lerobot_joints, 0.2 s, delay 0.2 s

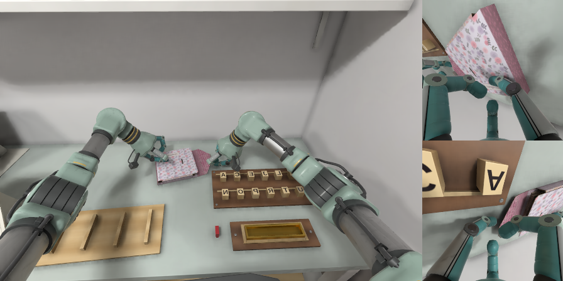R joints 62 19 -52 64 95 -91 -5, 662 -84 15, 21 42 -88, 38 79 47, 9, tips 0 0 146, 17 10 109, -16 10 109. L joints 65 13 -35 41 101 -101 -35, 685 111 35, 11 -57 -82, -16 80 -58, 9, tips 0 0 147, 16 -9 109, -16 -10 108. Torso joints 338. Base. Camera 112 -9 565, 78 -8 -62, -10 -100 0
{"right_j1.pos": 62.2, "right_j2.pos": 18.8, "right_j3.pos": -52.1, "right_j4.pos": 63.5, "right_j5.pos": 95.1, "right_j6.pos": -91.0, "right_j7.pos": -5.4, "right_grip.pos": 7, "right_thumb_x.pos": 0.0, "right_thumb_y.pos": 0.2, "right_thumb_z.pos": 146.3, "right_index_x.pos": 16.6, "right_index_y.pos": 9.8, "right_index_z.pos": 108.8, "right_middle_x.pos": -16.2, "right_middle_y.pos": 9.5, "right_middle_z.pos": 108.6, "left_j1.pos": 65.3, "left_j2.pos": 13.2, "left_j3.pos": -35.5, "left_j4.pos": 41.2, "left_j5.pos": 101.3, "left_j6.pos": -101.0, "left_j7.pos": -35.3, "left_grip.pos": 6, "left_thumb_x.pos": 0.0, "left_thumb_y.pos": 0.0, "left_thumb_z.pos": 146.8, "left_index_x.pos": 16.2, "left_index_y.pos": -9.4, "left_index_z.pos": 108.6, "left_middle_x.pos": -16.4, "left_middle_y.pos": -9.7, "left_middle_z.pos": 107.9, "t1.pos": 338.0, "forward.pos": 0.0, "left.pos": 0.0, "turn_left.pos": 0.0}

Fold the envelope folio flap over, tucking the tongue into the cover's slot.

{"right_j1.pos": 62.5, "right_j2.pos": 17.6, "right_j3.pos": -52.3, "right_j4.pos": 62.1, "right_j5.pos": 94.5, "right_j6.pos": -90.5, "right_j7.pos": -5.7, "right_grip.pos": 7, "right_thumb_x.pos": 0.0, "right_thumb_y.pos": 0.2, "right_thumb_z.pos": 146.3, "right_index_x.pos": 16.7, "right_index_y.pos": 9.8, "right_index_z.pos": 108.7, "right_middle_x.pos": -16.3, "right_middle_y.pos": 9.7, "right_middle_z.pos": 109.1, "left_j1.pos": 65.2, "left_j2.pos": 13.1, "left_j3.pos": -35.5, "left_j4.pos": 40.7, "left_j5.pos": 101.1, "left_j6.pos": -100.8, "left_j7.pos": -35.7, "left_grip.pos": 10, "left_thumb_x.pos": 0.0, "left_thumb_y.pos": 7.3, "left_thumb_z.pos": 150.5, "left_index_x.pos": 16.1, "left_index_y.pos": -9.4, "left_index_z.pos": 108.6, "left_middle_x.pos": -16.8, "left_middle_y.pos": -9.7, "left_middle_z.pos": 108.4, "t1.pos": 337.9, "forward.pos": 0.0, "left.pos": 0.0, "turn_left.pos": 0.0}
